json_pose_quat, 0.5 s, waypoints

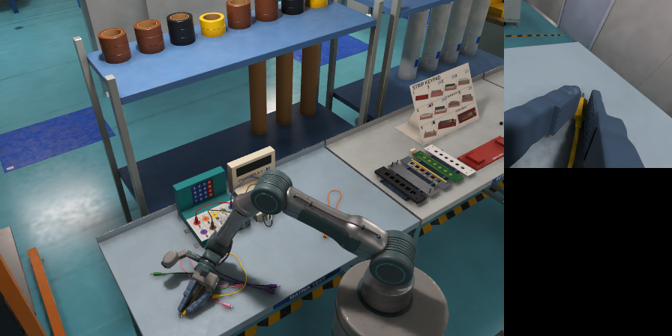R 418 534 19, -40 84 -37, 86 48 16, 11. Base. Camera -483 818 1347, 65 -42 -63, -57 -82 -3
{"arm": {"position": [0.418, 0.534, 0.019], "rotation": [0.448, -0.380, -0.736, -0.337], "gripper": 0.011}, "base": [0.000, 0.000, 0.000]}

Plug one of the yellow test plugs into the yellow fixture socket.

{"arm": {"position": [0.418, 0.534, 0.039], "rotation": [0.445, -0.378, -0.737, -0.341], "gripper": 0.000}}
